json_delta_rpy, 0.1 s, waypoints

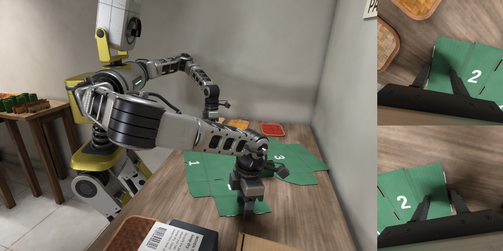R 468 -301 15, -1 7 -100, 14 -99 -7, 51. L 397 206 15, 1 -7 -100, 14 -99 7, 50. Base. Camera 351 -780 465, -7 92 -38, 100 6 -3

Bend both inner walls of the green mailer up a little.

{"right": {"position": {"x": -1.4, "y": 8.5, "z": 0.9}, "rotation": {"roll": 0.2, "pitch": 0.0, "yaw": 0.1}}, "left": {"position": {"x": 1.2, "y": -6.9, "z": 1.8}, "rotation": {"roll": 0.0, "pitch": -0.1, "yaw": 0.0}}, "base": {"forward": -0.2, "left": 0.1, "turn_left": 0.0}}
